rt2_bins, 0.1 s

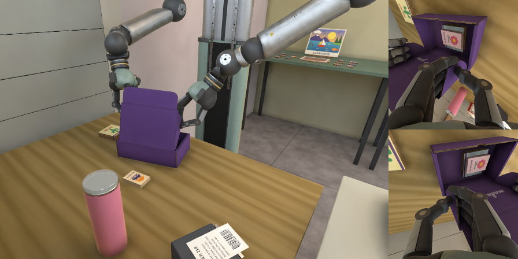R 349 -192 135, 32 31 -90, -9 95 29, 0, tips 0 -8 144, 23 0 145, 0 7 147, -23 5 146. L 337 -2 133, 33 -53 -78, 8 84 -53, 0, tips 0 10 144, 23 0 144, 0 -6 148, -23 -6 147. Base. Camera 986 283 464, -84 -31 -45, -35 94 2

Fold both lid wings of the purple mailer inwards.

0 125 128 124 128 114 129 255 128 128 128 128 128 128 128 128 128 128 128 128 125 128 124 130 115 127 255 128 128 128 128 128 128 128 128 128 128 128 128 128 128 128
